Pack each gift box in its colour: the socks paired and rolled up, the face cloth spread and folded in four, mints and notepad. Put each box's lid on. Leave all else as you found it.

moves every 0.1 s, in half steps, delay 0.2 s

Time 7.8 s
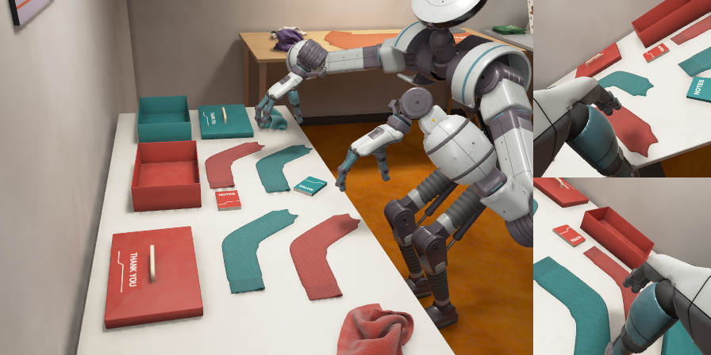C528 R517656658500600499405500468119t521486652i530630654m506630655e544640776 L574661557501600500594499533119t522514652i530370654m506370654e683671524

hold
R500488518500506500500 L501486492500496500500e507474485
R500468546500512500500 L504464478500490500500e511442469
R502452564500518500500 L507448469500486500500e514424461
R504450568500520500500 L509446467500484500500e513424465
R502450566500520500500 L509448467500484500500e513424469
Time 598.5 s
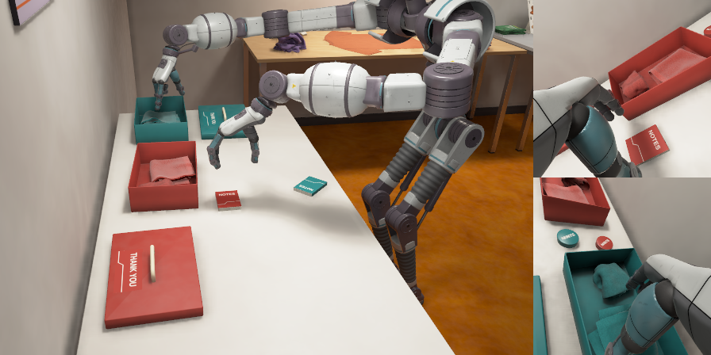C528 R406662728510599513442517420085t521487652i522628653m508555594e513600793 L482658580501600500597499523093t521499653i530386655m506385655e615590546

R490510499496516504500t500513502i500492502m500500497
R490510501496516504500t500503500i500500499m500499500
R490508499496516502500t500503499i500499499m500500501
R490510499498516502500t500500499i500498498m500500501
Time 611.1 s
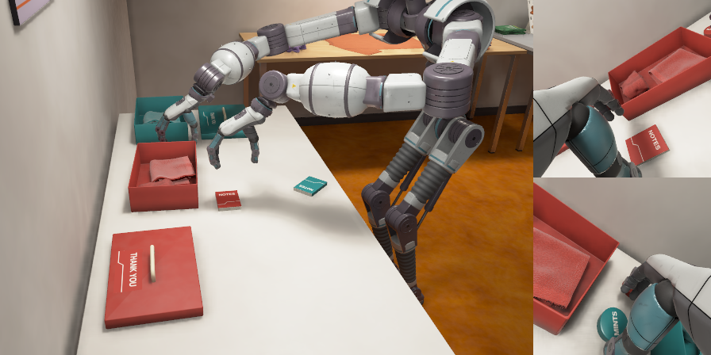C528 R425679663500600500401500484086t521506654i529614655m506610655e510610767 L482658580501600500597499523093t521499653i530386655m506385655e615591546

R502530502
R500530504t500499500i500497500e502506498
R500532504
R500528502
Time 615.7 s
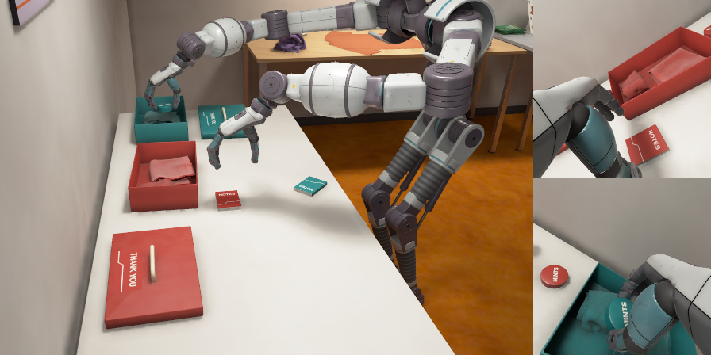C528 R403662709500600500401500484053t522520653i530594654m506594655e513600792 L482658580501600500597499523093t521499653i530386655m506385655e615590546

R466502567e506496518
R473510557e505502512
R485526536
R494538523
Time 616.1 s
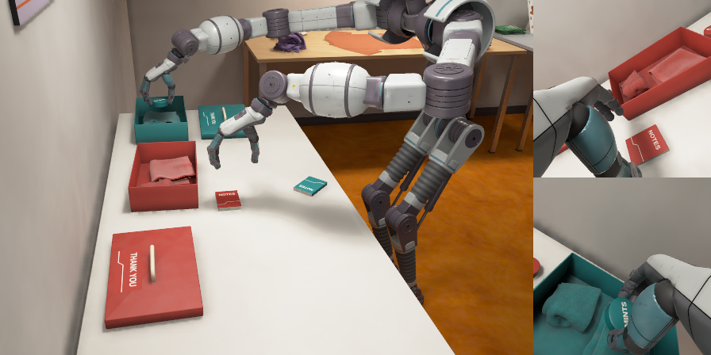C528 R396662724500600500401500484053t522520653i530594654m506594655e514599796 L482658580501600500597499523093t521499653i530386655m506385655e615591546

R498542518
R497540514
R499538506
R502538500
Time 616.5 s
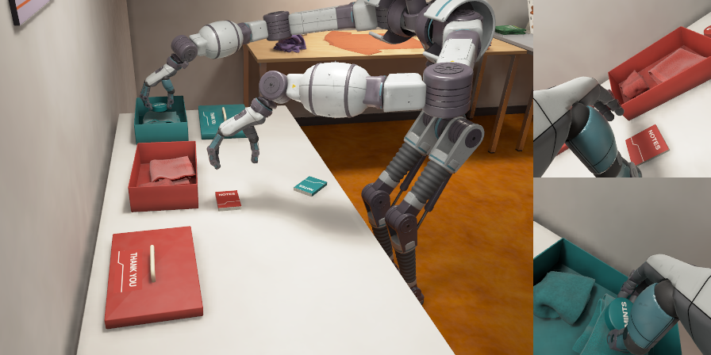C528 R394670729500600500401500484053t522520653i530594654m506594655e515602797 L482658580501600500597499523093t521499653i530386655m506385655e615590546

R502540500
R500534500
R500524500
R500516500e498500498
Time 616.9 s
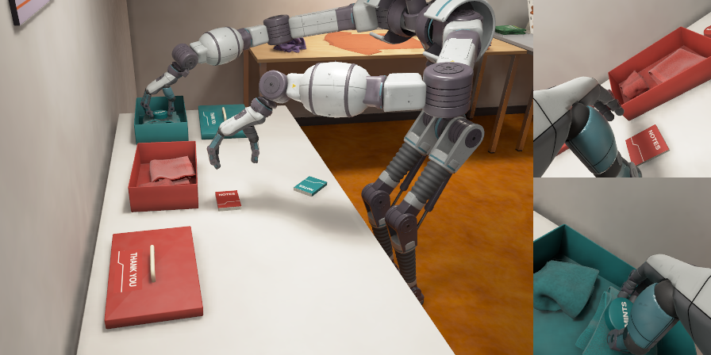C528 R394679730500600500401500484053t522520653i530594654m506594655e515607796 L482658580501600500597499523093t521499653i530386655m506385655e615590546

R500514500
R500512500i499490499m500493499
hold
hold
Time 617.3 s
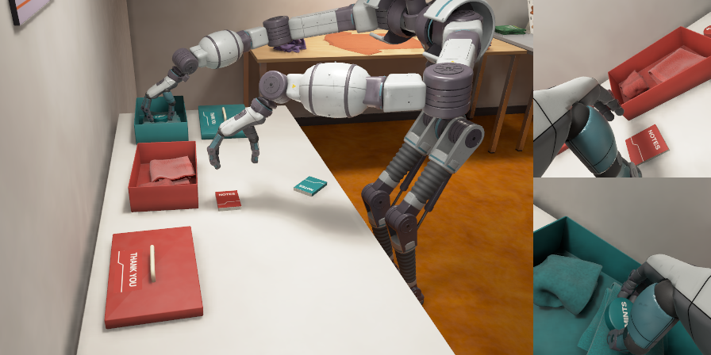C528 R394682729500600500401500484053t522520653i530594654m506594655e515607795 L482658580501600500597499523093t521499653i530386655m506385655e615591546

hold
Ri500491499m500494499
R500504500t500508499i500496499m500497499
Rt500499500i500503500m500504500
Rt499493500i500509500m500509500
Rt499489500i500513500m501513500
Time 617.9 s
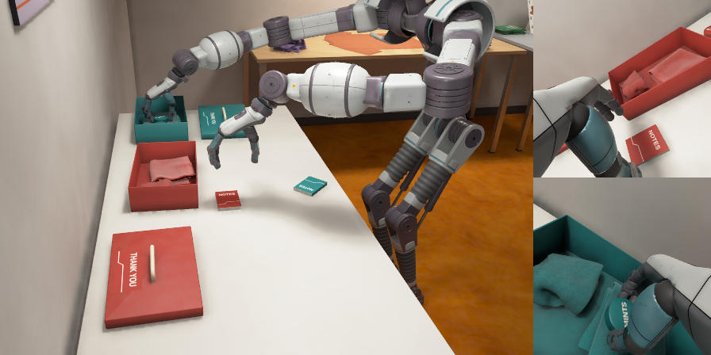C528 R394683729500600500401500484054t522520653i530594655m505594655e515608795 L482658580501600500597499523093t521499653i530386655m506385655e615591546

Ri500512499m501512499
Rt500496500i500509499m501509499
hold
Ri500503500
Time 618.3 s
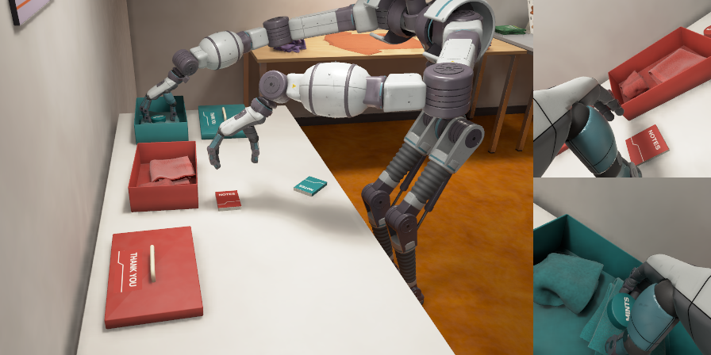C528 R394683730500600500401500484077t521510653i530607654m506607654e515608795 L482658580501600500597499523093t521499653i530386655m506385655e615591546

hold
Ri500500501m499499500
R500498500t500504500i500497501m499500501
R500484500t501508500i500493500m500498500
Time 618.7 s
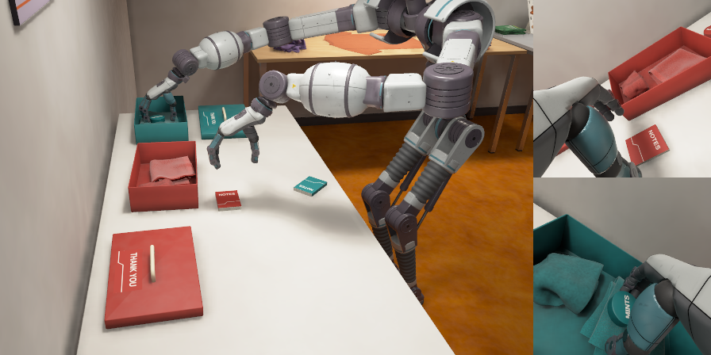C528 R394683730500600500401500484079t521510653i530610654m506610654e515608795 L482658580501600500597499523093t521499653i530386655m506385655e615591546

R500470502t501509500i500493500m500498500
R500464500t500496500i500500499m500497500
R500464498i500502500
R497458488t499491500i500505500m500500501
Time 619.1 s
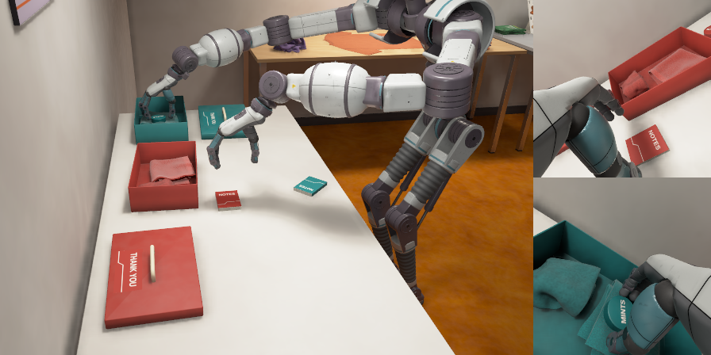C528 R394679730500600500401500484068t522518653i530603654m506608654e515607796 L482658580501600500597499523093t521499653i530386655m506385655e615591546

R496450480t500497500i500501500m500499500
R496446474t500496500i500503500m500502500
R496450476m500502500e491474487
R497470486t500498500
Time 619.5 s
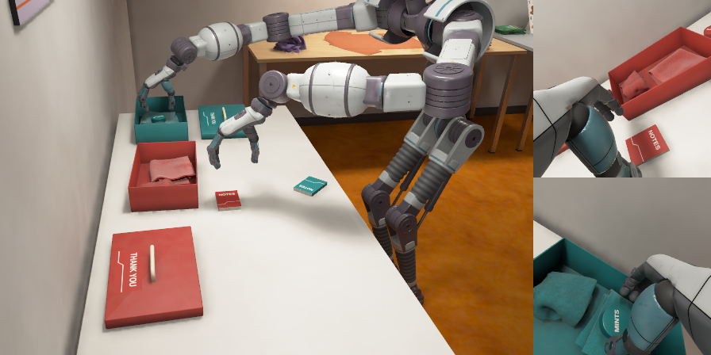C528 R394669727500600500401500484077t521509653i530607654m506607654e515603796 L482658580501600500597499523093t521499653i530386655m506385655e615591546

R500490496
hold
hold
hold
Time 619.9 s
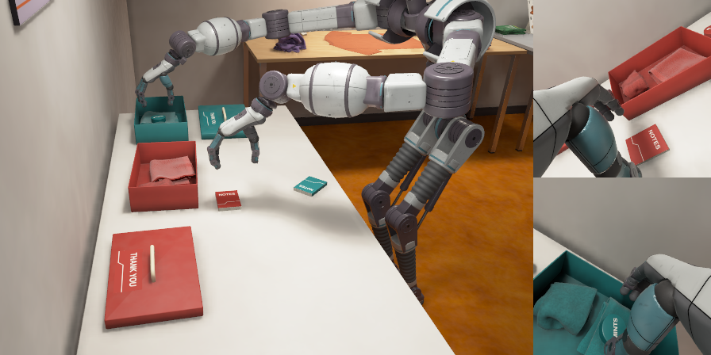C528 R394664724500600500401500484082t521507653i530609654m506609655e513600794 L482658580501600500597499523093t521499653i530386655m506385655e615590546

hold
R501498468500500502500
R502496436500500504500
R504496417498500504500
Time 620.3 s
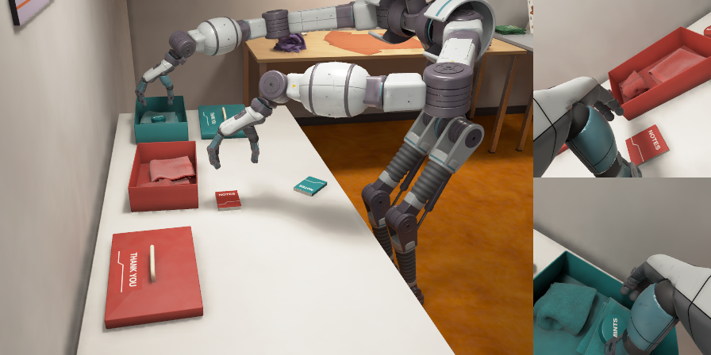C528 R393664724500600500401500484082t521507653i530609654m506609655e513600794 L482658580501600500597499523093t521499653i530386655m506385655e615590546

R505496419499500506500e486500459
R505496421e488498457
R505494423500500504500e490500453
R505496423501500506500e489502451
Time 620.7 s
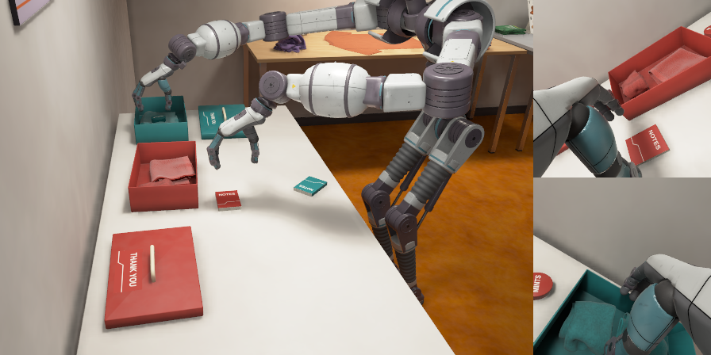C528 R394663707496600499401496484082t521507653i530609654m506609655e511601786 L482659579501600500597499523093t521499653i530386655m506385655e615590546

R505498421e491502449
R503506423e493504440
R499510426e494504434
R499514426e496504432
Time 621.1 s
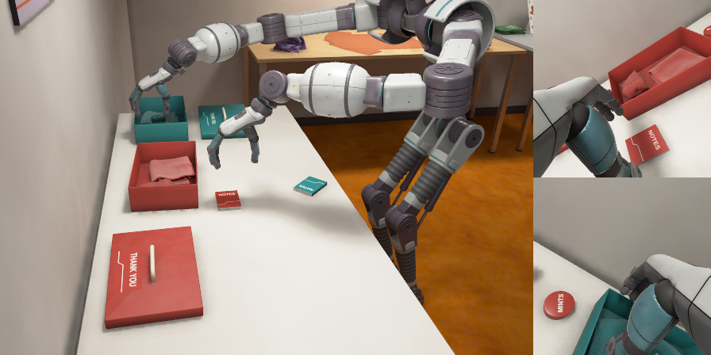C528 R395662690494600499401494484082t521507653i530609654m506609655e508601775 L482658580501600500597499523093t521499653i530386655m506385655e615591546

R501518426500500500500e495506428
R499514426
R500516432500500500500
R502530454500500498500
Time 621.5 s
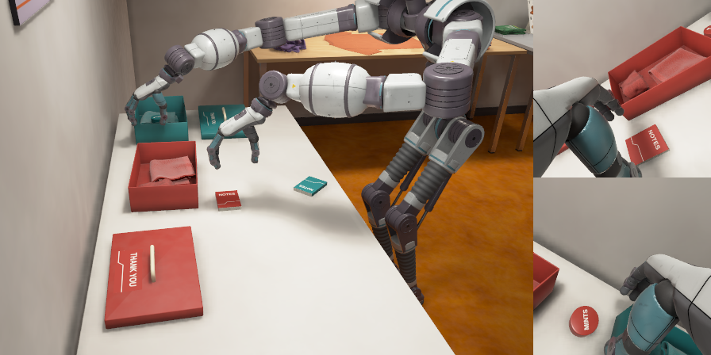C528 R395666672494600499401494484082t521507653i530609654m506609655e507602756 L482658580501600500597499523093t521499653i530386655m506385655e615591546

R502546480
R500554496500500498500
R502552496500500498500
R502530496
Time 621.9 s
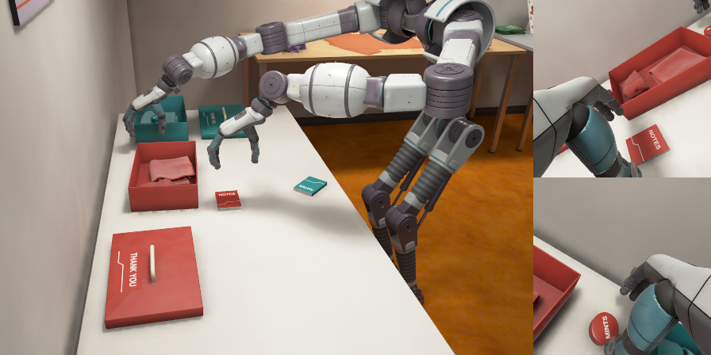C528 R395673665496600499401496484082t521507653i530609654m506609655e508605748 L482658579501600500597499523093t521499653i530386655m506385655e615591546

R502510498
hold
hold
R500514500 L492522499
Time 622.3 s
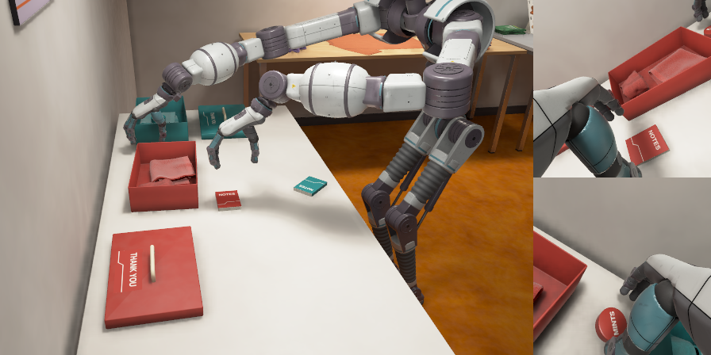C528 R395679665497600499401497484082t521507653i530609654m506609655e509608745 L482658580501600500597499523093t521499653i530386655m506385655e615591546

R500526500500500498500t500501500i500499500m500499500 L482546498500502502500
R500534500 L480558496
R498530500m500500499e501506488 L479554494498502504500
R502530500m500499500 L482552498498502504500
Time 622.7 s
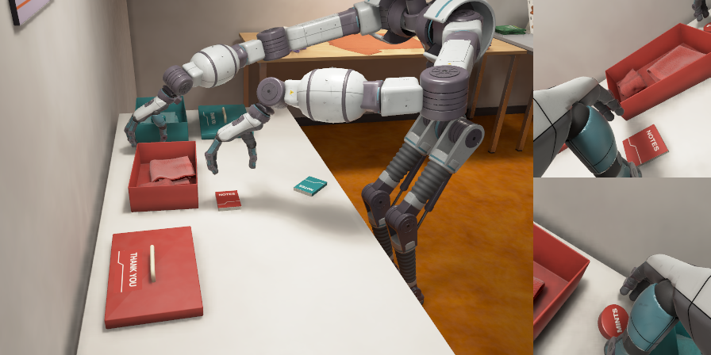C528 R396682665498600499401497484081t521507653i530609654m506609655e510609743 L480665579500600500598500522093t521499653i530386655m506385655e614593547

R502524500500500500500t500502500i500497500m500498500 L484554499500502504500e483522512
R502516500t500505500i500494500m500495500 L490552499500502502500e489518509
R500506500t500507500i500493500m500494500 L496552498e493520507
Rt500509500i500494500m500495500 L500552500e495524507
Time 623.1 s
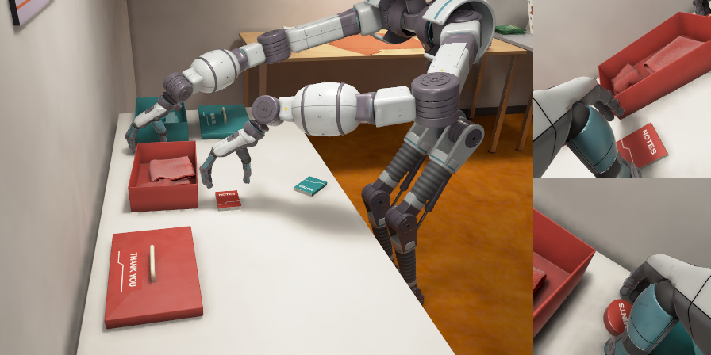C528 R396688665498600499401498484076t521509653i530605654m506606654e511611741 L476677579498600500598502520093t521499653i530386655m506385655e610599550

Rt500505500i500494500m500494500 L500548500m500501500e497522506
Rt500507500i500495500m500493500 L500534500
Rt500508500i500494500m500490500 L500522500t500499500i500499500m500500499
Rt500510500i500492500m500489500 L500514500i499500500m500500499
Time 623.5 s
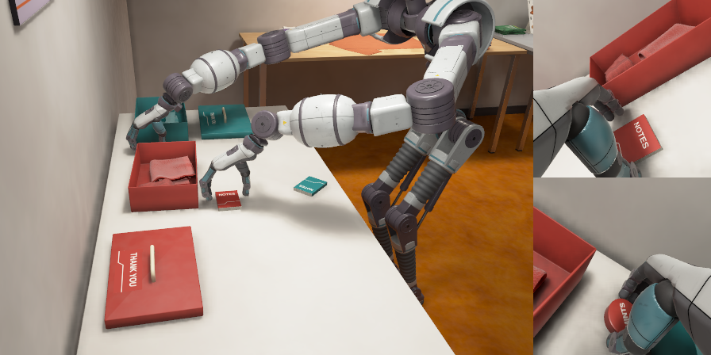C528 R396688665498600499401498484062t521517653i530599654m506600654e510612741 L475687579498600500598502520093t521499653i530386655m506385655e609603551

Rt500498500i500495500m500501500 L500512500
Rt500504499i500498500m500500499 L500508500
Rt501511499i500496500m500498499 Lm500500501
Rt501516498i500494499m500495499
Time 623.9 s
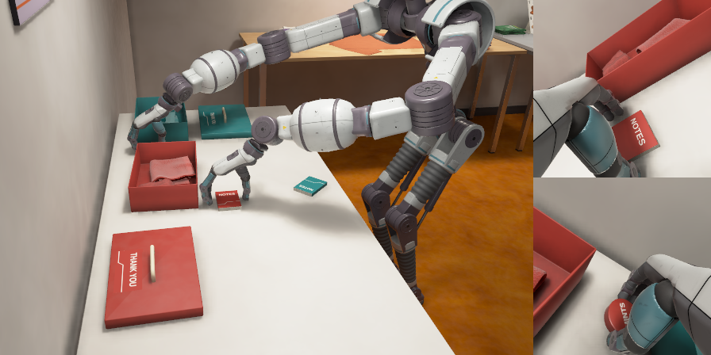C528 R396688665498600499401498484057t521517654i530594655m506595655e511612741 L476690579498600500598502520092t521498653i529386655m506386654e609605551

Ri500493499
R500498500t501515498i500490498m500493499 Lm500501500
R500486500 L500502500
R500472500 L500504500t500499500m500501500
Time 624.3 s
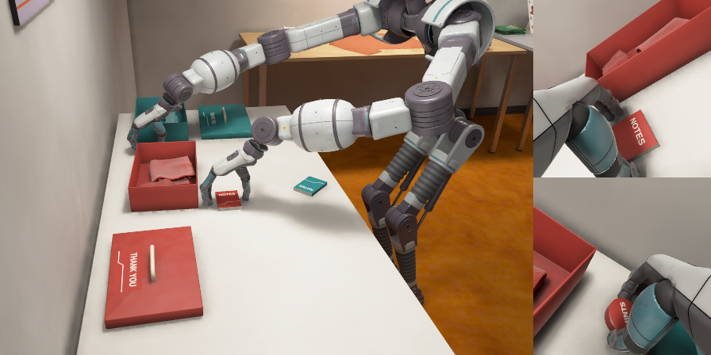C528 R396689665498600499401498484054t522520653i530595655m506595654e511612741 L476690579498600500598502520092t521498653i529386655m506385655e609605551

R500464500 Lt500497500
R500462498 L500506500t500493501i500503500m500501500
R505448493 Lt500488501i500506501m500503500
R513434485
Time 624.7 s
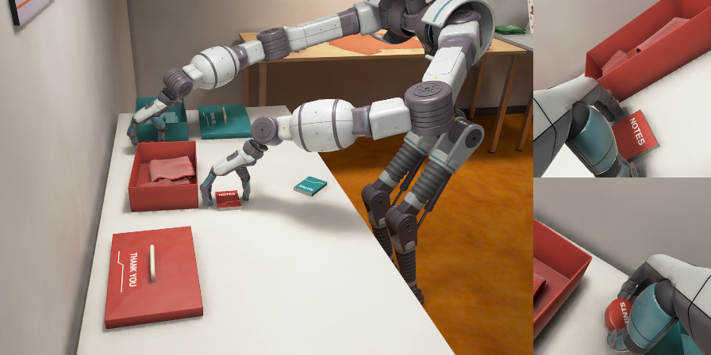C528 R396683665498600499401498484054t522520653i530594654m505594655e510610743 L476690579498600500598502520092t521498653i529386655m506386655e609605551

R518426480e490462517 Lt501486500i500506500m500504499
R522432478502500498500e491462513 Lt501491500i500503500m500503500
R531450465e494474503 Lt501489500i500505500m500504500
R544480450500502498500e499492492 Lt500491499i500504499m500505500
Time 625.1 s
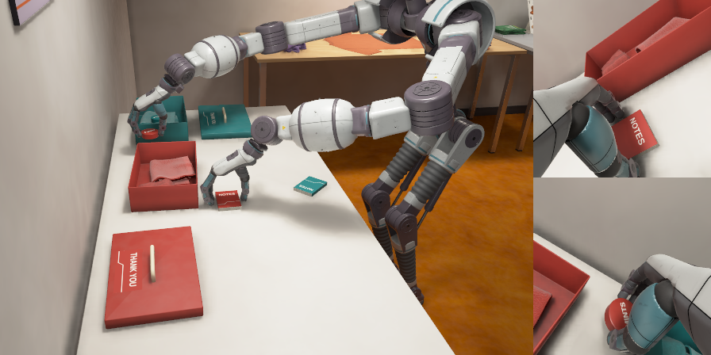C528 R399668662497600499401497484054t522520653i530594654m505594655e508604747 L476690579499600500598501520077t521489654i529393655m506390654e609605552

R547486439e501496484 Lt501489499i500506499m500505499
R549490439500502500500e500496480 Lm500505499
R550498435502502500500 Lm500503500
R548504427
